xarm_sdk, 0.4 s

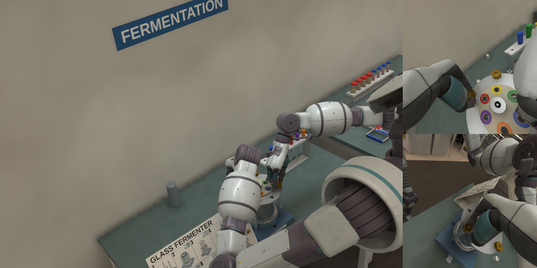R 563 -39 209, 0 2 -100, -23 97 2, 11, tips 21 37 153, 23 82 155, 8 54 92. L 674 82 210, 1 0 -100, -99 13 -1, 8, tips 22 -38 152, 23 -79 154, 9 -54 92. Base. Camera -386 929 1378, 70 -46 -55, -61 -78 -12
right.set_servo_cartesian([563.3, -38.7, 209.0, 178.9, 0.3, -166.8])
right.set_gripper_position(76)
right.move_thumb(21.2, 37.0, 152.8)
right.move_index(22.9, 81.9, 154.7)
right.move_middle(8.5, 54.2, 92.3)
left.set_servo_cartesian([674.3, 81.9, 210.4, -179.2, 0.1, -97.5])
left.set_gripper_position(60)
left.move_thumb(22.0, -38.0, 152.5)
left.move_index(23.3, -79.5, 153.9)
left.move_middle(8.8, -54.2, 91.8)
base.move(0.0, 0.0, 0.0)

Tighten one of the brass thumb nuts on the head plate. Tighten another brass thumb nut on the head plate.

right.set_servo_cartesian([560.9, -39.4, 209.6, 178.8, 0.1, -204.4])
right.set_gripper_position(1)
right.move_thumb(25.9, 77.6, 135.9)
right.move_index(30.1, 42.6, 137.9)
right.move_middle(8.3, 54.1, 88.5)
left.set_servo_cartesian([674.9, 82.1, 211.4, -178.9, 0.5, -135.2])
left.set_gripper_position(0)
left.move_thumb(26.8, -79.9, 133.6)
left.move_index(31.1, -39.8, 134.4)
left.move_middle(8.6, -54.2, 88.0)
base.move(-0.1, 0.0, 0.0)
